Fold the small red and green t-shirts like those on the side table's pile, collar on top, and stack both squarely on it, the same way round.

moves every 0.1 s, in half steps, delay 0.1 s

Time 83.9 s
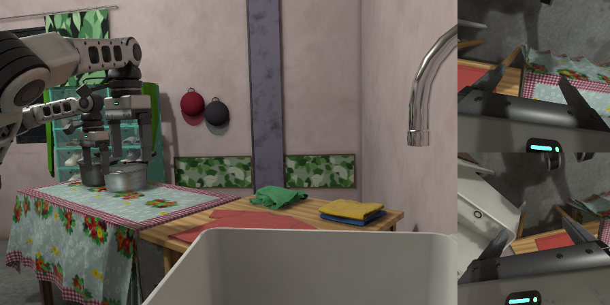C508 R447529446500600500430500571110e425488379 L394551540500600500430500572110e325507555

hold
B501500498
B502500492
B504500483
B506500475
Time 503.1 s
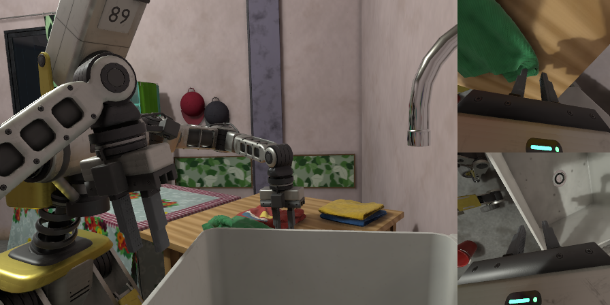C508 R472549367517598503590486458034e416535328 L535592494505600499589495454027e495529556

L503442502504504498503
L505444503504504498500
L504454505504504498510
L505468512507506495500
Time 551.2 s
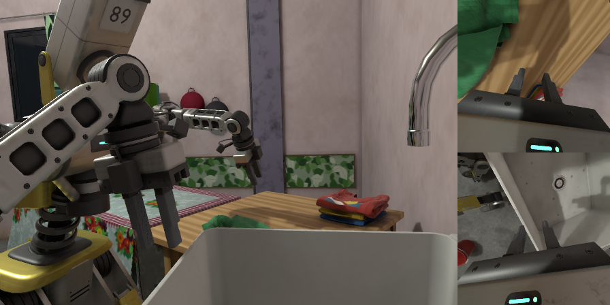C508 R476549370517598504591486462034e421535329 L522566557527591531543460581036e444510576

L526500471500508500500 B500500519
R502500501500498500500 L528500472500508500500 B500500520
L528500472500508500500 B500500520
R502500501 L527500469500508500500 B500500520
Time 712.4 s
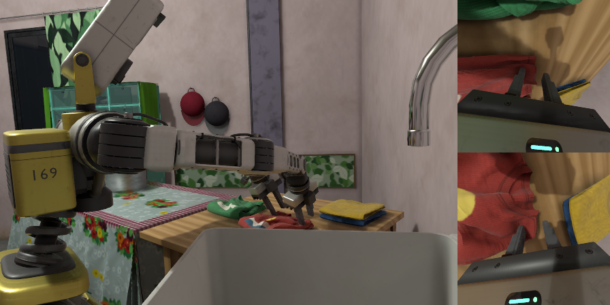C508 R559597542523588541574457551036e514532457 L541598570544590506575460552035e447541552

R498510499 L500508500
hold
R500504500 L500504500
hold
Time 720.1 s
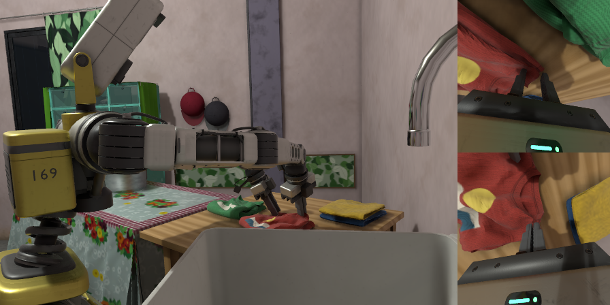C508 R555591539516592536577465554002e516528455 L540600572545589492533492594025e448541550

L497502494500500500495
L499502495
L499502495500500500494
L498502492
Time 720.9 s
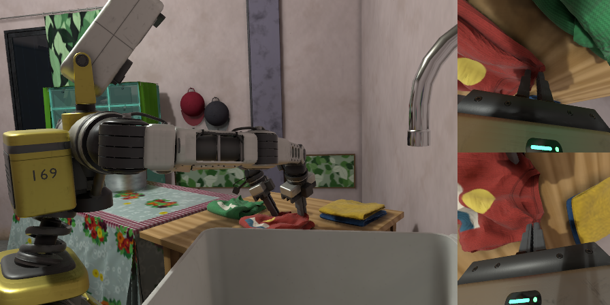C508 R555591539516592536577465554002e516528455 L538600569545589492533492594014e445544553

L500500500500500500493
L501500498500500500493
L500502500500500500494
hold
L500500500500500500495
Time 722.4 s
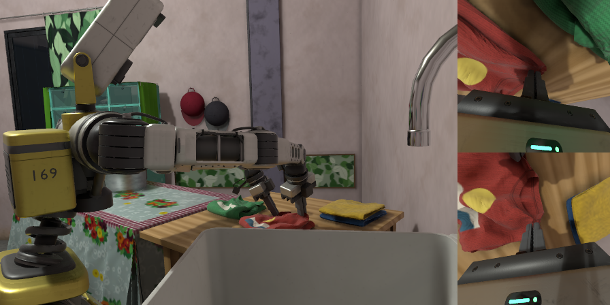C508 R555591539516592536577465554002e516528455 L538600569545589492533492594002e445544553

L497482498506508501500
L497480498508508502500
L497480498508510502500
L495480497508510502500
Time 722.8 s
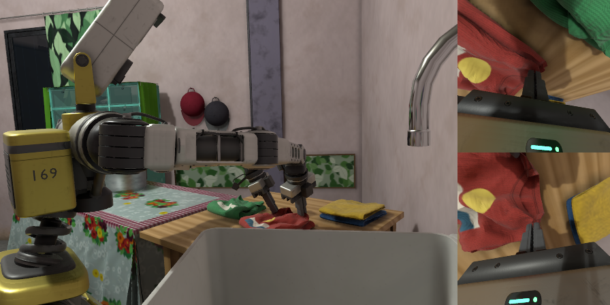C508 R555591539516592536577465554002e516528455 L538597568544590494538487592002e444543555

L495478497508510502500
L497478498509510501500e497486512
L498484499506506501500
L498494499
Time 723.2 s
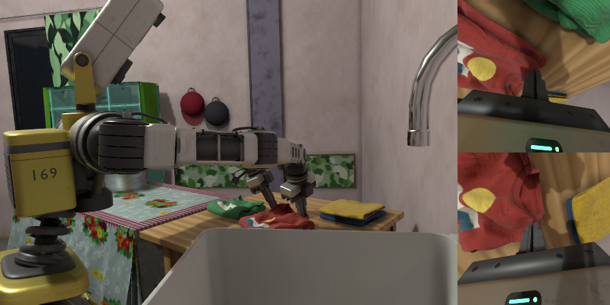C508 R556591539516592536577465554002e516528455 L537592568542590497545482588002e442541557

L499500497500502500500
L500500500
hold
hold
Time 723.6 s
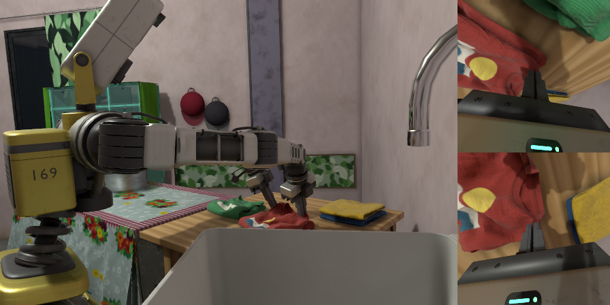C508 R555591539516592536577465554002e516528455 L537592568542591496546482587002e442540557

hold
R498490499 L500490500
R498478499499500502500 L498478499502502501500
R498470496 L497470498501504503500
R495468497498500503500 L495470497501506503500
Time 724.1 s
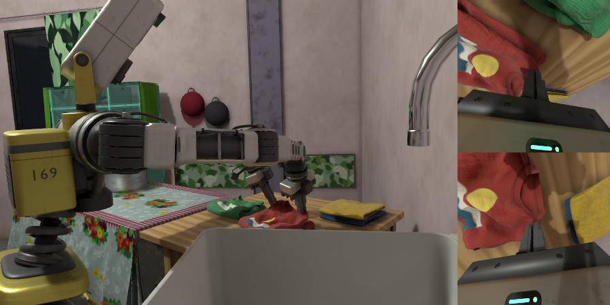C508 R555588539516592535577466554002e516527455 L536589568542591496547482587002e442540558

R492468493 L491468495501506503500
R489466491496500502500 L486466492501506503500
R484464488 L481464489501506503500
R478464485498500503500 L478464485501506503500
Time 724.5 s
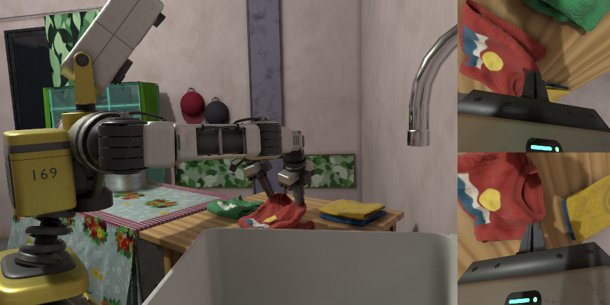C508 R553581537514593534578469554002e518523453 L534581566540592495551482584002e441537560

R474464481 L472464484501506503500
R471464479498500503500 L468464479501508503500
R464466475497500505500 L461466475500508504500
R459468472 L456468472501508505500
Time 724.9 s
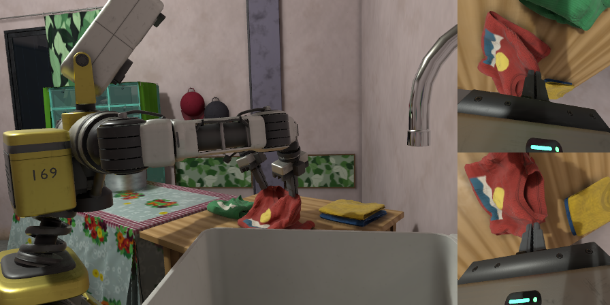C508 R547573533512594533579471554002e521517447 L528574562538592494555483582002e437536564

R452472468498498503500 L451470469502508504500
R448474463495498504500e510470462 L446474466501508503500e462494526
R442480460495500504500 L440482463500508504500
R439486458497500505500 L437486461500508504500
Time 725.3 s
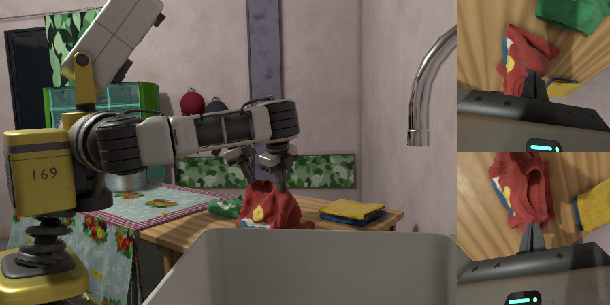C508 R536567526510595531579474555002e524512438 L516567555535593493560483578002e429535570

R435492456497500505500 L433492459500510504500
R434496455497500505500 L432496458501510505500
R434504455497500505500 L430502457501508505500
R435510453497500505500 L430510457501508505500
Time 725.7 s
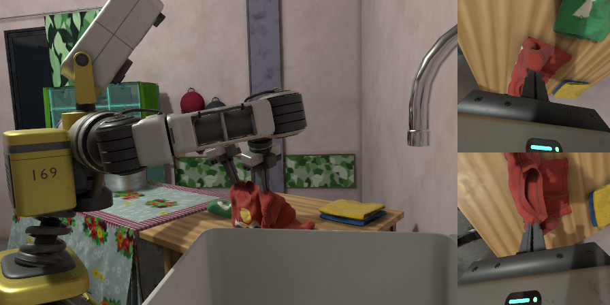C508 R520566515507595529580478556002e526508428 L500566545531595492566484573002e419536575

R436516454495500504500 L432516458500508504500
R439522458495500504500 L435520460500510504500
R442528460497498505500 L439526462500510504500
R446532462497500505500e503504483 L442532464501508505500
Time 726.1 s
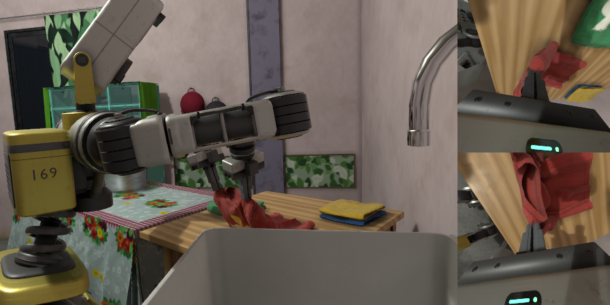C508 R508569507504596527581481556002e527509424 L487569538528595491571486569002e412538577

R451534465497500505500 L449534468501508505500
R455536470 L454538471500508504500e475506504
R460540473496500502500 L459540474501508503500e476508502
R466540478496500502500 L465540477501508503500
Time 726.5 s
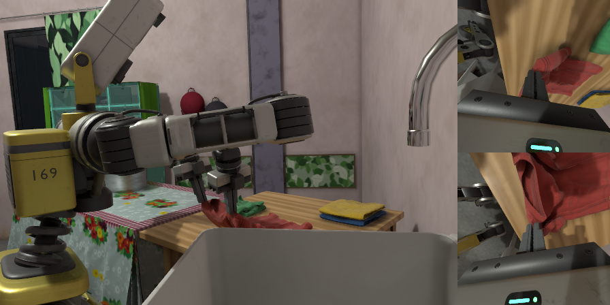C508 R498577499502597526581484556002e527511421 L476577531525596490575488565002e406541578

R472540481497500505500 L472540481501506503500
R477538484 L477540487500506504500
R482538487498500503500 L483538490501506503500
R487538490 L486536492501506503500
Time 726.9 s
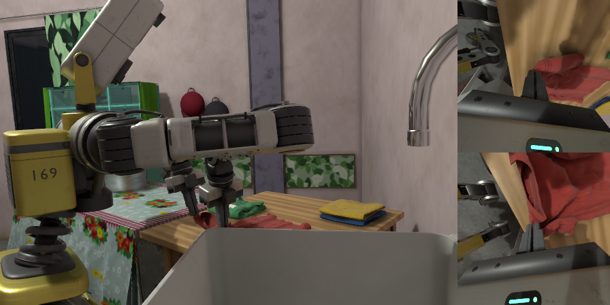C508 R492586496499597524582487556002e527515421 L470586527522597489578489561002e402544577

R491534492498500503500 L488534493501506503500
R493532496 L493532496501506503500
R497530498 L495528497501504503500
R497524498499500502500 L498524499502504501500
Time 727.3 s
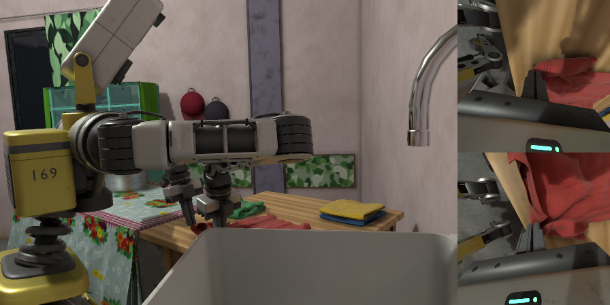C508 R490593494497597523582489557002e527520422 L468593526520597489581490558002e400547576

R498514499 L498514499
L500504500
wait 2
L500500500
R501502498500500500510 L500502500500500500510
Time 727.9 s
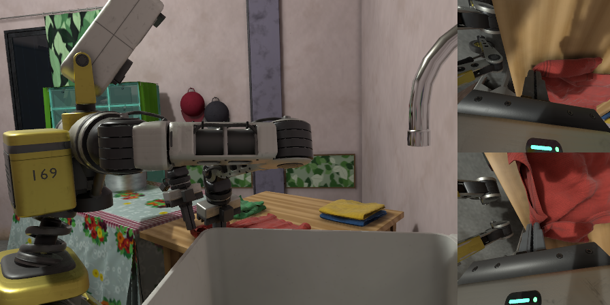C508 R490596494497597522582490557002e527522423 L468596526519597489582490557002e400548576

R501504498500500500506 L500504500500500500506
R498506499500500500510 L498506499
R498506499 L498508499500500500507
R497506498500500500506 L497506498500500500513
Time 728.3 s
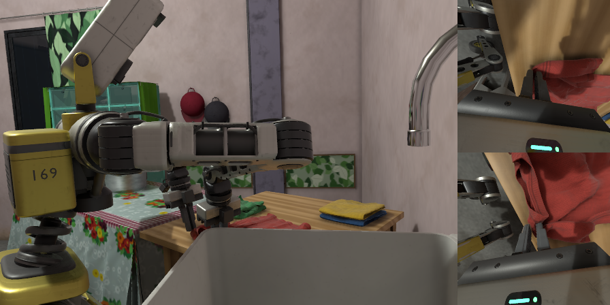C508 R490597494497597522582490557012e527522422 L468597526519597489582490557006e400549576

R497506498 L497506498
R495504497 L496504495
R493504496 L492504493
R491504492 L489504491
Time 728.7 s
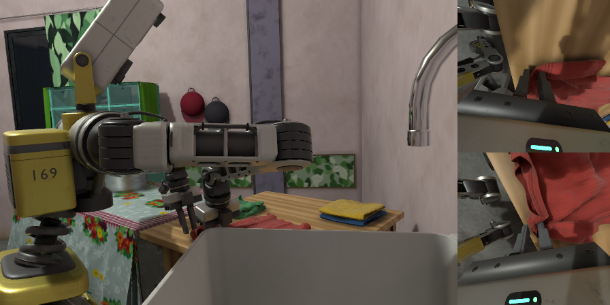C508 R489598493497597522582490557018e527523422 L467598525520597489582490557019e399549576

R487504490e499494506 L486504492
R489502491e498498503 L487504490
R491502495e499502502 L489502491
R493498496 L494496494
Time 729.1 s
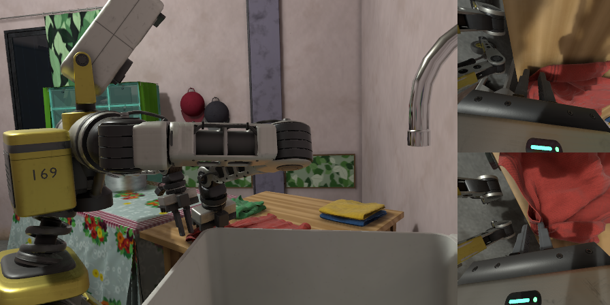C508 R486598492497597522582490556018e527523423 L464598523520597489582490557019e398549575

R497488498 L497488498
R500472500500500500503 L499474502
R500464500 L499464502
R500458500 L500458500500500500503
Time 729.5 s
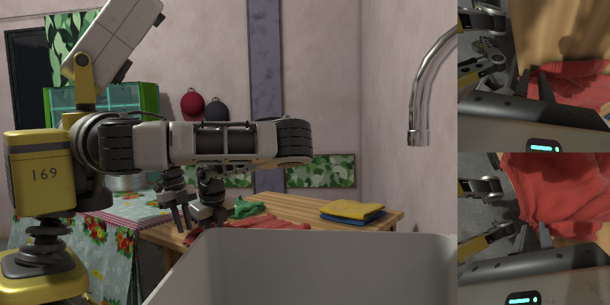C508 R486595491497597522582490557021e527522422 L463595523519597489582490557019e398549576

R500456500 L500456500
R503460499 L502460501502500501500
R506464501502498501500 L502464504505498503500
R511468504504498500504 L504468505507498504503
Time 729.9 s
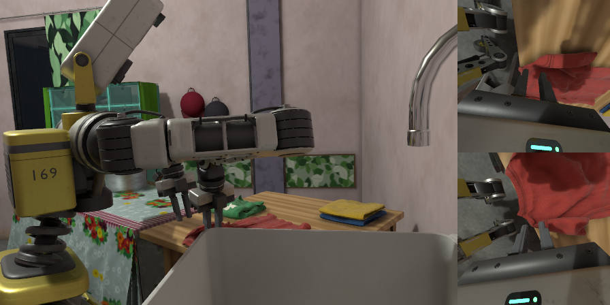C508 R486586491497597522582490557021e527517421 L463586523519598490582490557022e400545577

R518468506504500500500 L508468509505500503500
R527468506 L512468516506500501500
R534468508503500502500 L514468520508500502500
R541470510504500500503 L517468523507498504503
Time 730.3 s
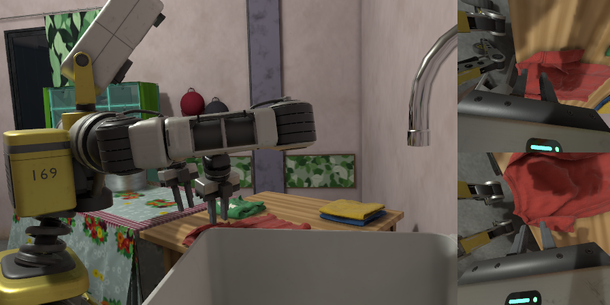C508 R491579492496597525581488557025e527513417 L465579526517598495582488557025e405542577

R547470511504500500500 L519470527507498504500
R552470514504500500500e498484480 L519470532508500502500
R557470514504498500500 L522470534508500502500
R563470515504498500503 L523470536508498502503e515472502
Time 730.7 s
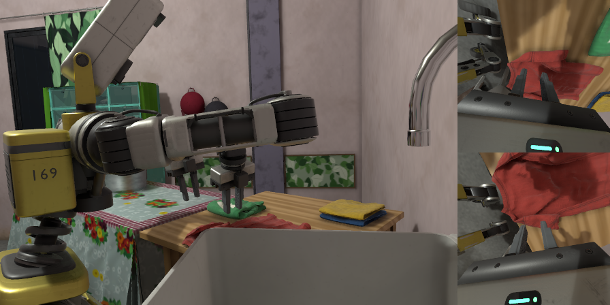C508 R501572495496596529581487557028e527511412 L469572532515599501581487557028e409538578

R567472516504500500500 L526472538508498502500e510460506
R571472518504500500500 L527472541507500504500e510456506
R575472518504500500500 L530472545507500504500
R559478513 L523480536
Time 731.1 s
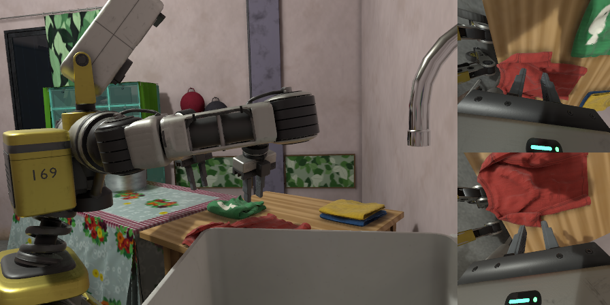C508 R516566498495595532581485557031e527510409 L475566541513599506581486556031e412530579

R528490507 L511490518503498499500
L502498504503498499503
hold
hold
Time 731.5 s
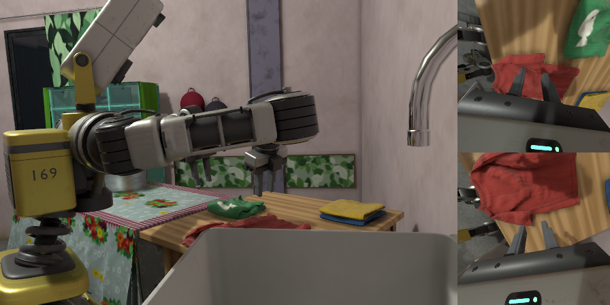C508 R522564500495595532581485557031e527510410 L478564544512599509581485557034e413528579

hold
hold
R505502499501514503500 L516504500502516501500
R511502497499528506500 L531508502503530502500
R514502496498534508500 L536512502503534502500
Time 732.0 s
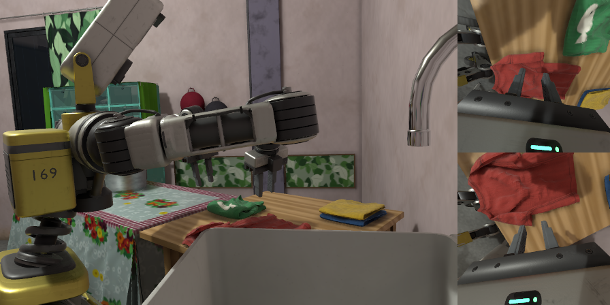C508 R523564500496594533585486551031e527510410 L480564544512599509585485550034e414528578

R514502499499536506500 L533512503505534503500
R514502499499536506500 L533512503505534503500
R513502498499534506500 L534512501503534502500
R512504500499534506500 L531514502503534502500
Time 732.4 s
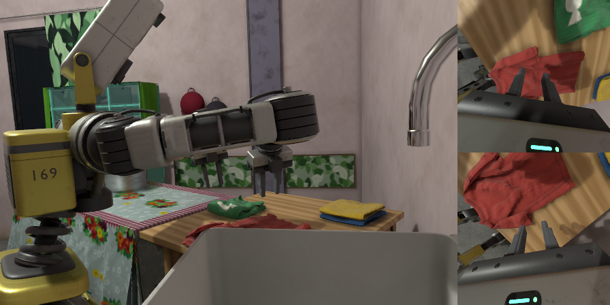C508 R526564499500595532596491527031e527509409 L487567544512599509595486526034e420528576

R512504500499534506500 L530514504505534503500
R512504500499534506500 L530516501505534503500
R510504499499536506500e499488506 L528516500503534502497
R509504501499536506500e499488506 L527516502503536502500
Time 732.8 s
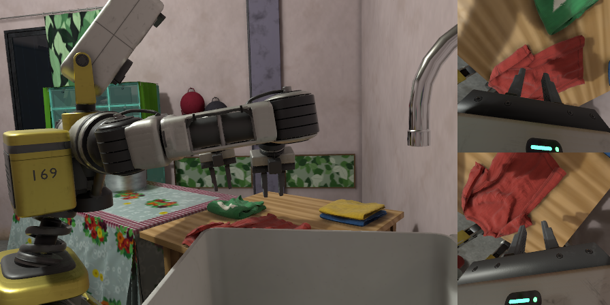C508 R528565499503595531600496501031e527509410 L494570545512599509599488500034e424529574

R509506501499534506500e500494504 L526518503505534503500
R510508499499534506500e500502507 L524518502505534503500
R510506499499534506500 L522518501503534502500
R509506501499534506500 L521518500503534502500
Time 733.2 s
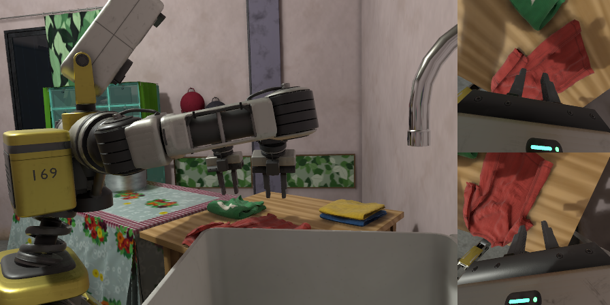C508 R530566499506596529597501475031e527508411 L499574545512599509596491474031e428529572

R508508502499534506500 L518518501505534503500
R508508502499534506500 L517520503505534503500
R508508502499534506500 L515520502503534502500
R506508501499534506500 L513520501503534502500
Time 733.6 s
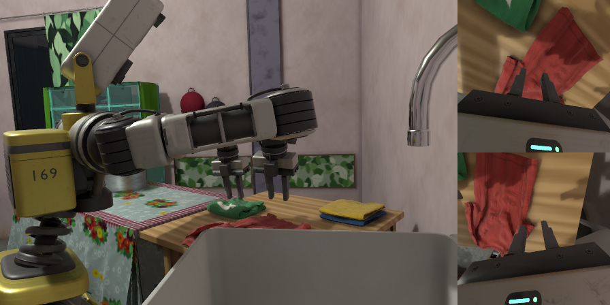C508 R532568499509596526587505451031e527508413 L503578546512599509586494450031e431530570

R506508501499534506500 L513520501503534502500
R506508501499534506500 L511522502505534503500
R505510503499534506500 L509522501505534503500
R504510505499534506500 L504522500503534502500
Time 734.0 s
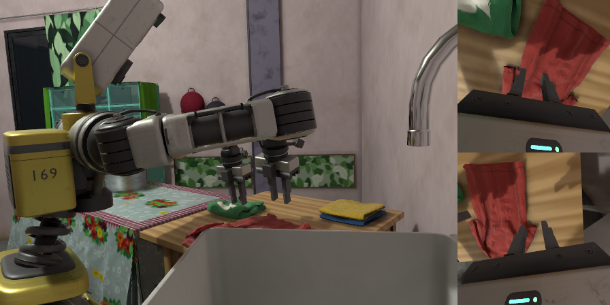C508 R533570500510597522571509430031e527508415 L506583546512599509571498429031e432531569

R504510505497532505500 L503520502503532502500
R505510503498520503500 L503522502502520501500
R505510503 L502524501
R502514504 L500526500
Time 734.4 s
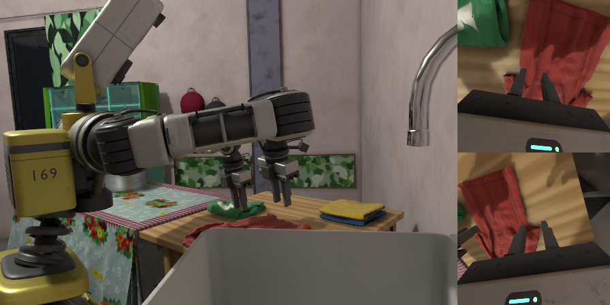C508 R535572501511598519556510418031e527509419 L507588546512599508556500417031e433533568

R501516505500500500500 L500526500
R502518504 L502526501e501502498
R502518504 L502528501e501502498
R502520504 L500528500e499510497
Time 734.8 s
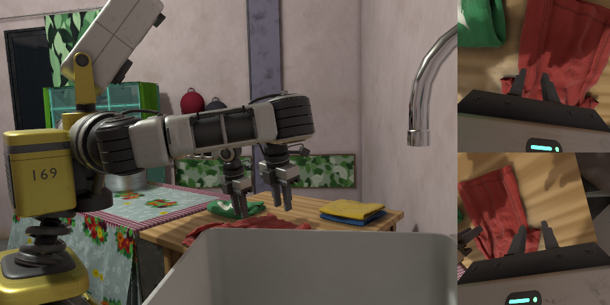C508 R535576501511598519556510418031e527511420 L507593546512599508557500418031e433535568

R502522504 L500530500
R501522505 L500532500
R501520505 L500530500
R500512504 L500518500
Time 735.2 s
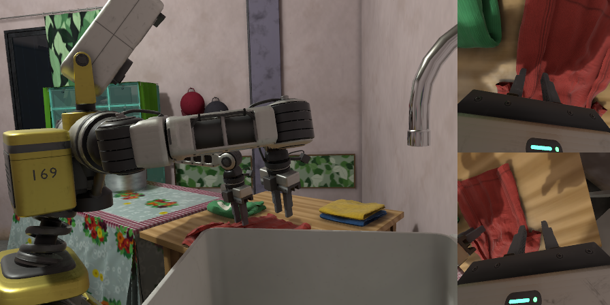C508 R535580502511598519556510418031e527513421 L507600546512599508557500418031e433538567

hold
R500500500
hold
L500500500
hold
L500502500
L499502502
L499502502502500501496
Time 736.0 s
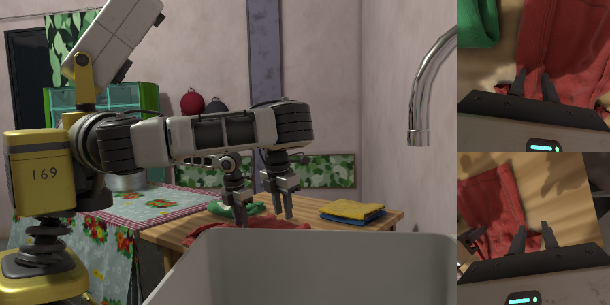C508 R535581503511598519556510418031e527514422 L507602546512599508557500418031e433539566

L498500503
L498500503500500500493
L498500503
L499500502500500500496
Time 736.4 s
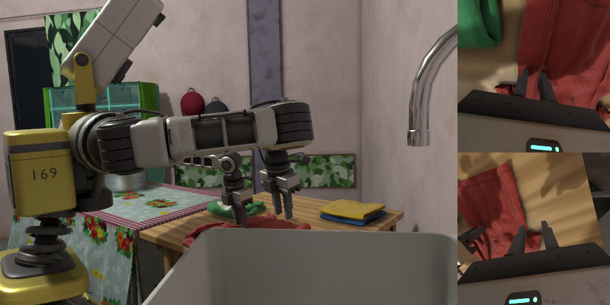C508 R535581503511598519556510418031e527514422 L507602547512599509557500418023e433539566

L499500502
L498500503500500500496
L495500504
L495500504500500500497
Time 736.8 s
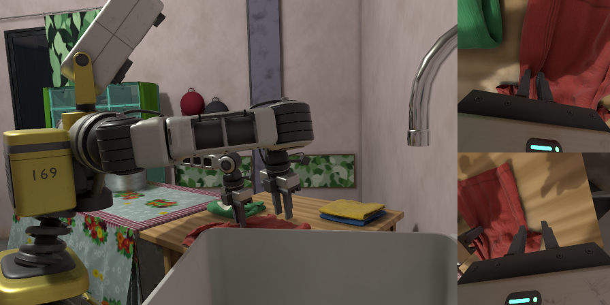C508 R535581503511598519556510418031e527514422 L506602547512599509557500418015e432539567

L497500505
hold
hold
L500500500500500500494
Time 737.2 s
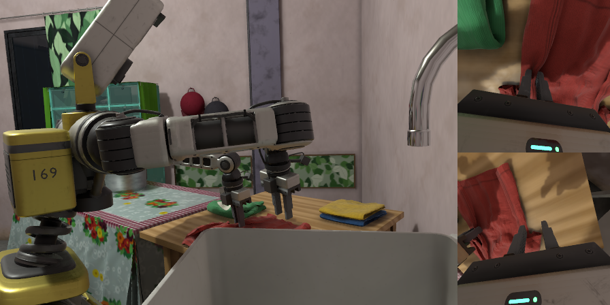C508 R535581503511598519556510418031e527514422 L506602548512599509557500418012e431539567

L500500500500500500494
hold
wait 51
L501494498
L502488497
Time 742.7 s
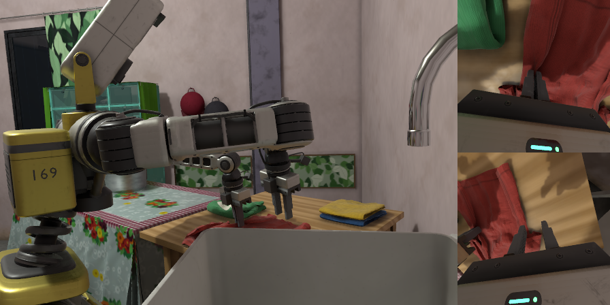C508 R535581503511598519556510418031e527514422 L505602548512599509557500418004e431539567

L503486495
L504486493
L504486493
L503486495
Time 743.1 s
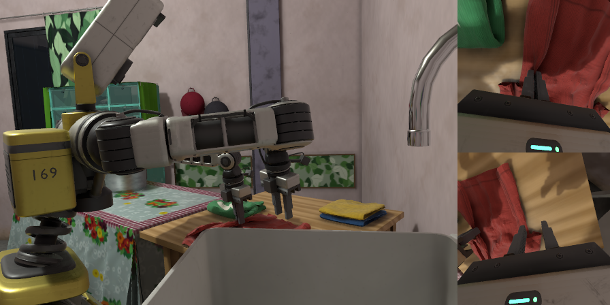C508 R535581503511598519556510418031e527514422 L506599547512599509557500418004e432538567

L503486495
L505486496
L504490498
hold
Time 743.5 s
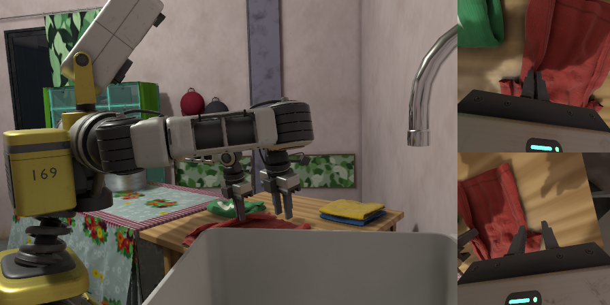C508 R535581503511598519556510418031e527514422 L507596546512599509557500418004e433536567

L500500500
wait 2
L503496495497500498500
L505490491495500497500
L508488491494500494500
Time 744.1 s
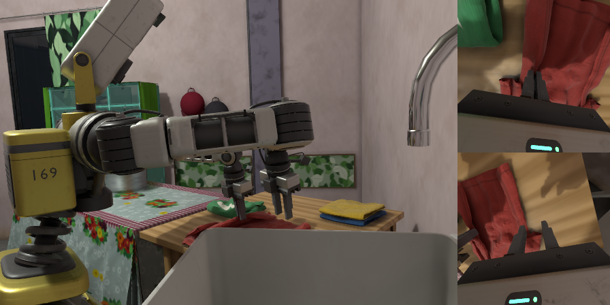C508 R535581503511598519556510418031e527514422 L507595545513599507557499418004e433536567

L509492489494500494500
L507496488495500497500
L507496488495500497500
L508498491493500496500
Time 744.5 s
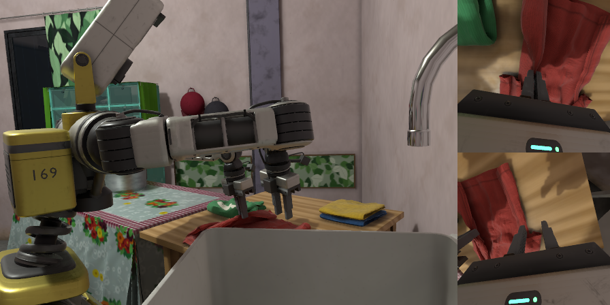C508 R535581503511598519556510418031e527514422 L509593543516599503557494418004e433536567

L508502491493500496500
L506504490493500496500
L507506488494500494500
L508508491494500494500
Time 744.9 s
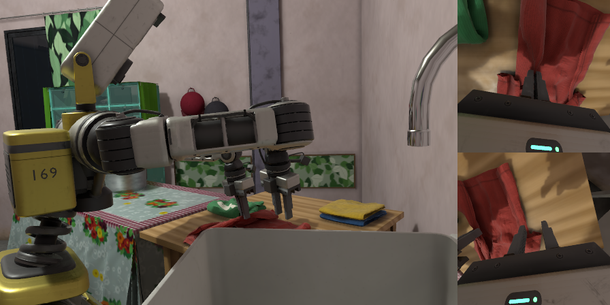C508 R535581503511598519556510418031e527514422 L511594541519598498556488418004e433537567

L508510491493500496500
L508510491493500496500
L506512490494500494500
L504510493
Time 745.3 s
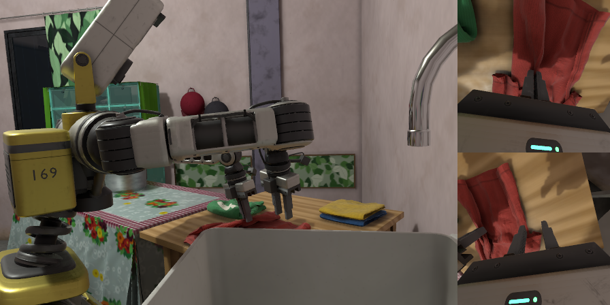C508 R535581503511598519556510418031e527514422 L512596539522597494556482419004e432539567

L501504498498500499500
hold
hold
hold
L500506500
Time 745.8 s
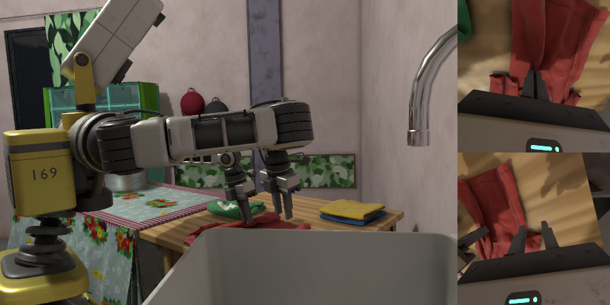C508 R535581503511598519556510418031e527514422 L512597538523597492556480419004e432540567

L501512498
L502514497
L502512497500500500505
hold
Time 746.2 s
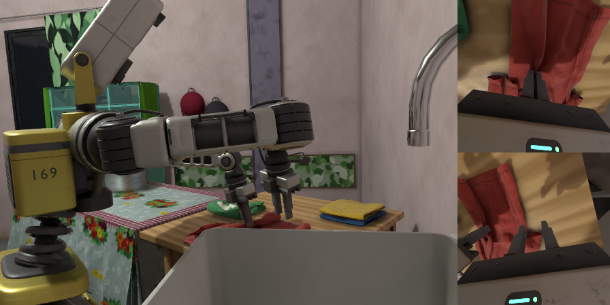C508 R535581503511598519556510418031e527514422 L513599538523597493556480419004e432541566

L501504498500500500512
L502502497
L503502495
L506502494
